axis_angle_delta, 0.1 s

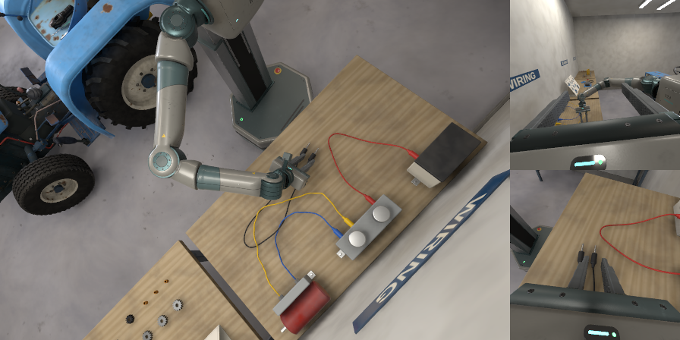R 584 -311 63, -1 63 -77, 100 1 0, 30. L 545 87 572, -18 -98 -7, -98 17 10, 128. Base. Camera 837 -505 1181, -33 4 -94, 77 59 -24

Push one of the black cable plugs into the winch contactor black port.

right position: -0.1 1.7 -2.6; rotation: -0.58 -0.19 0.79 0.7
left position: 0.0 0.0 0.0; rotation: -0.77 -0.64 0.01 0.1
